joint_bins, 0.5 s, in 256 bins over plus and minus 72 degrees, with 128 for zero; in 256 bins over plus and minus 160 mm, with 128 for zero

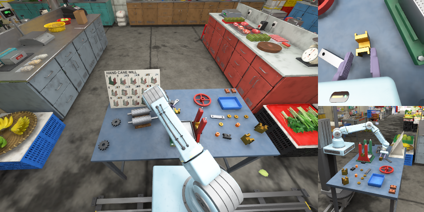R joints -32 75 -20 73 -51 80 -64, 606 68 30, -12 -80 -58, -99 14 1, 44. Torso joints 594. Base. Head 0 49. Camera 18 184 779, 65 0 -76, 0 -100 0

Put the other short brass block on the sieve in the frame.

128 128 128 129 128 127 129 67 128 128 128 128 128 128
